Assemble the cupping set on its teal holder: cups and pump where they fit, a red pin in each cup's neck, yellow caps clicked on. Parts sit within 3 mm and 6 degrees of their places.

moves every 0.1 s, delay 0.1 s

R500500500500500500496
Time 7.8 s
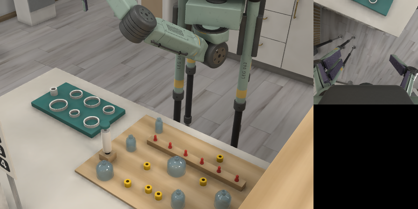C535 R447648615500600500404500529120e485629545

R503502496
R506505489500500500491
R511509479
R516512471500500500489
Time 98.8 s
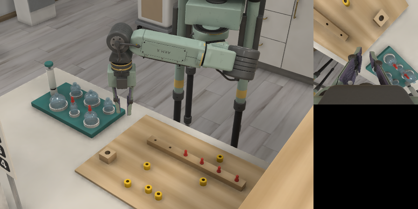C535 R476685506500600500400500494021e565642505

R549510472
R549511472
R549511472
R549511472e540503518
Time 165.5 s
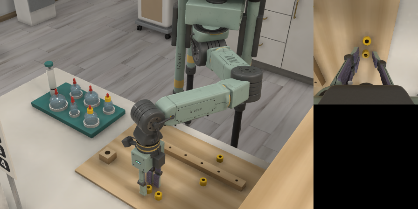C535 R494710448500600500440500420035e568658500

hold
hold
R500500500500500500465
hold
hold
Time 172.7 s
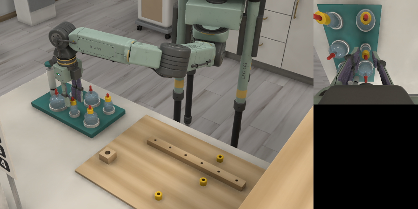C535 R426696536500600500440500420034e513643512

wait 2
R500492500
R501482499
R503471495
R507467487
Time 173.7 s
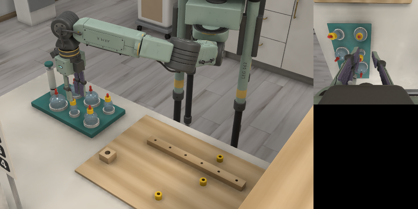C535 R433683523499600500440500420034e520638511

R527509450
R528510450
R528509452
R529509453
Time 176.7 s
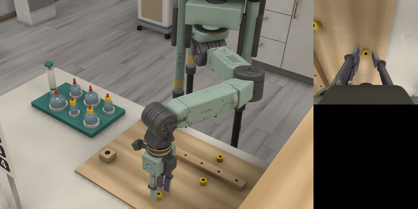C535 R502708441500600500440500420034e569657501

R500508500
hold
hold
R500500500500500500465
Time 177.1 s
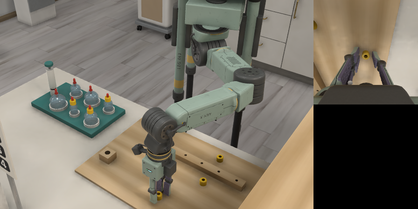C535 R502711441500600500440500420034e570659501

hold
R500500500
hold
hold
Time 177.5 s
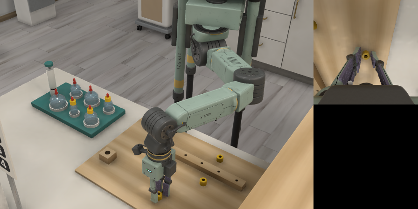C535 R502711441500600500440500420023e570659501

hold
hold
hold
hold
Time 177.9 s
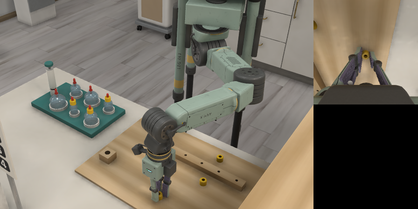C535 R502711442500600500440500420019e570659501

hold
R499492502
R497484505
R491478516
R484480529
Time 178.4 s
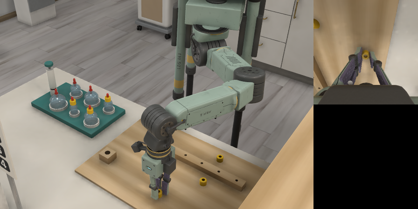C535 R501709442500600500440500420019e570658501

R478483539
R475485545
R474488548
R473490549
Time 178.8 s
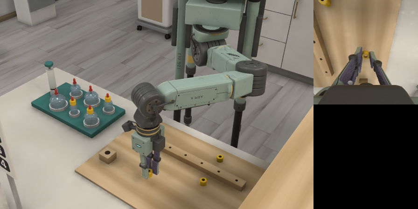C535 R493701457500600499440499420019e571653502

R473491549
R472491550
R472491550
R473491548
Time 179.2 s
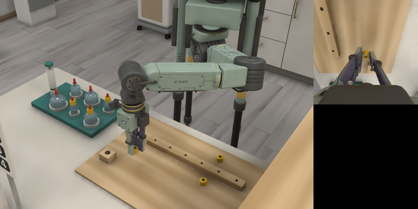C535 R482697477500600499440499420019e568649503

R473491549
R473491548
R472491550
R472491549
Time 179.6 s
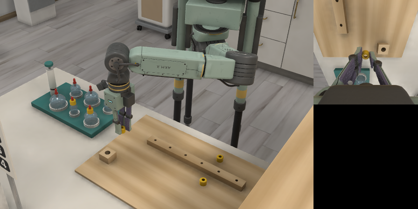C535 R471693497500600499440499420019e561644503

R473491549
R473490550
R473490549e465495503
R473491548e462503502
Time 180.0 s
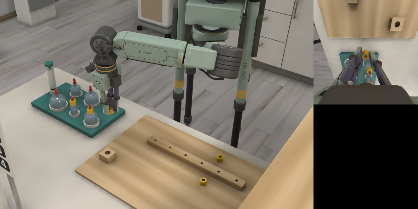C535 R460689517500600499440500420019e549639505

R473492548e461500505
R472492550e460494510
R474493548
R475495545
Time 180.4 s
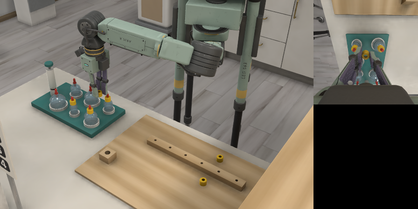C535 R449686537500600500440500420019e533638507

R479499537e467503509
R485503528e472513504
R492507516e483514500
R497508506
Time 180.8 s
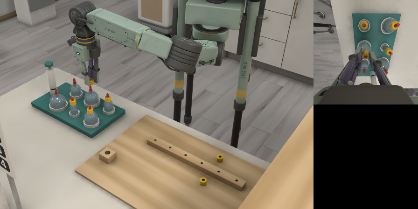C535 R441685553500600500440500420019e519639511

R499506501
hold
hold
R500500500
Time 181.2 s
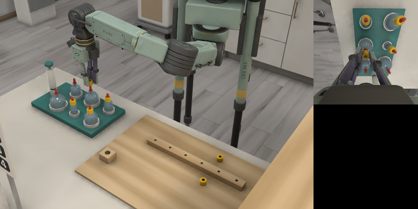C535 R440687555500600500440500420019e518641511

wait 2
R500505500
R500510500
R500513500
R500513500
R500513500
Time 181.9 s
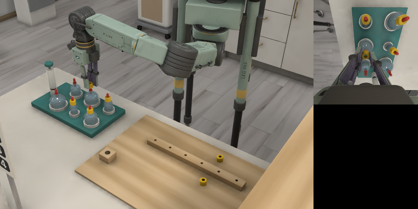C535 R440690555500600500440500420019e517642510

R500511500
R500507500
hold
hold
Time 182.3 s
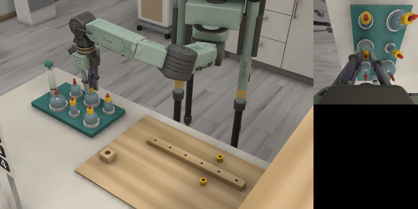C535 R440695555500600500440500420019e517644510

hold
R500503500
R500507500
R500509500
R500509500
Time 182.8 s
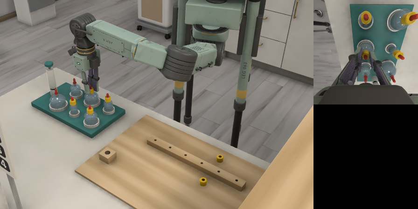C535 R440696555500600500440500420019e517645509

R500509500
hold
R500507500
R500503500
R500499500
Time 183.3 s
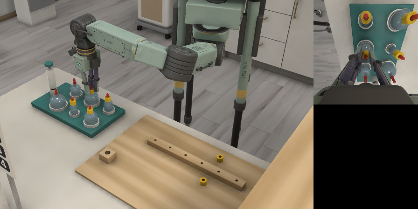C535 R440696555499600500440499420019e517645509

R500496500
R500495500
hold
R500499500
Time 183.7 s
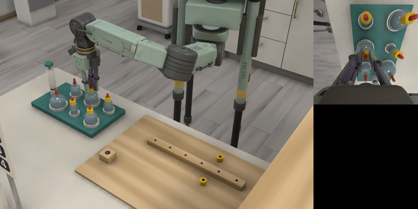C535 R440695555500600500440500420019e517644509

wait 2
R500502500
R500504500500500500516
R500504500
hold
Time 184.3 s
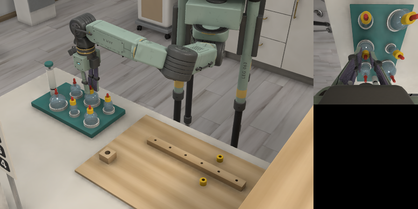C535 R440696555500600500440500420021e517644509

hold
hold
hold
R500492500
R501482499
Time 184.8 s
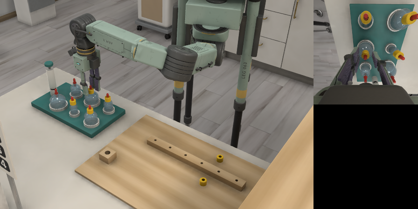C535 R440696555500600500440500420035e517645509

R506471496
R513468492
R526474482
R539487474
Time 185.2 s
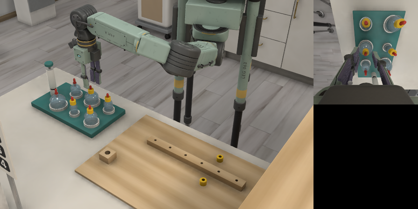C535 R441688554500600500440500420035e520640510

R546499469
R547505469
R547508469
R547508469
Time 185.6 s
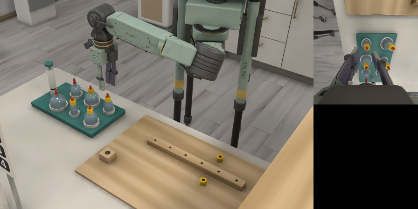C535 R457683543499600500440499420035e540641504

R546509469e551519494
R547509468e556511501
R547509468e558503508
R547508469e556505511
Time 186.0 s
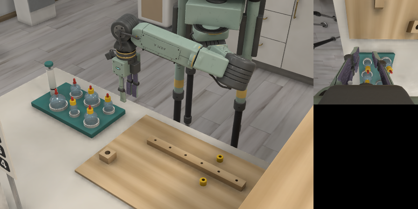C535 R478687529499600500440500420035e562648502

R547508469e555504515
R547509468e553500520
R546508469e549503521
R547508469e547503524
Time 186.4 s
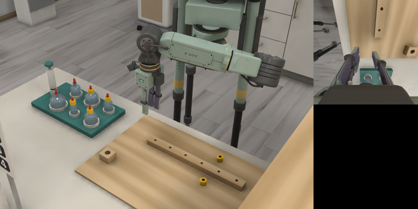C535 R497690516499600500440500420035e586649508

R546509469e543501526
R547509469e539504526
R546508469e535502527
R547508468e531498528
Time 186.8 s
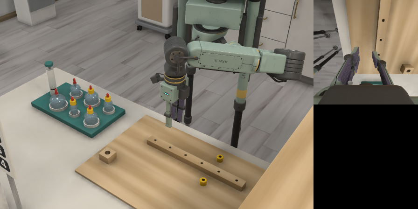C535 R516694503499600500440500420035e604651518

R547508468e527501525
R547509469
R544510470
R542512472
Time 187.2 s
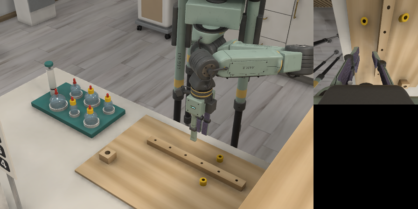C535 R535697490499600500440500420035e616652529

R534513478
R524513484
R512511491
R505510496
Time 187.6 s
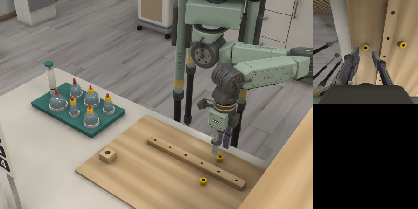C535 R550702481499600500440500420035e621658533

R501506499
hold
hold
hold
hold
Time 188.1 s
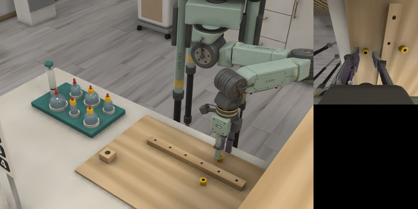C535 R551705480500600500440500420035e622659534

R499504501
R499508501
R500512501
R500512500
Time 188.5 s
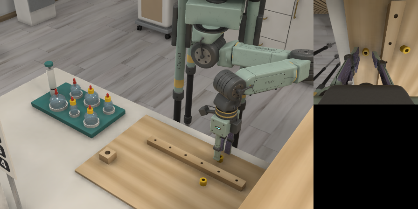C535 R551707480500600500440500420035e622660534

R500510500
R500508500
hold
hold
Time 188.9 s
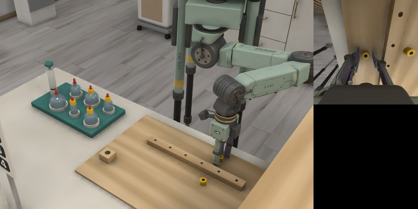C535 R551711480500600500440500420035e623662534

R500500500
R500500500500500500464
hold
hold
hold
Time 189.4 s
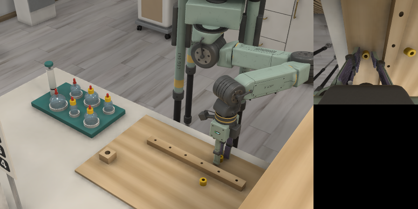C535 R551711480500600500440500420027e623662534

hold
hold
hold
hold
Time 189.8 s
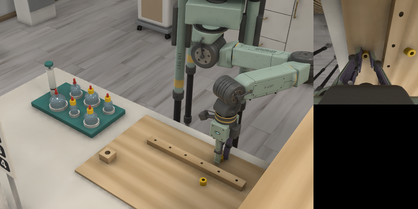C535 R551711480500600500440500420020e623662534

hold
hold
R497493503
R493486507
R483482516
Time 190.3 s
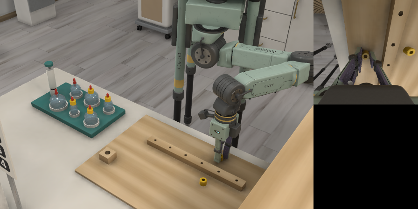C535 R550709481500600500440500420019e622662534

R473484525
R464486533
R460488537
R458489539
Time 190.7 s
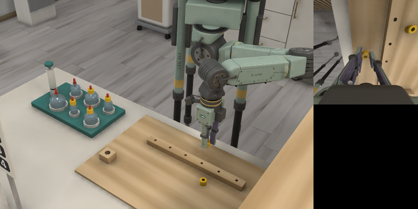C535 R539703491500600499440500420019e620657531

R458490539
R457490540
R457490539
R456490538
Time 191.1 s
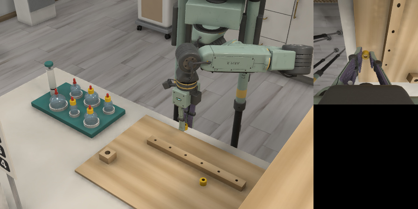C535 R524699505500600499440500420019e611650525

R455490537
R455490535
R455490535e452493475
R454490534e447499474
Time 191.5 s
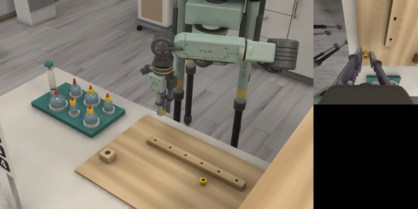C535 R506695521501600499440500420019e595641516

R453491533e442504474
R453490531e440498481
R451490532e438492488
R451490530e436497491
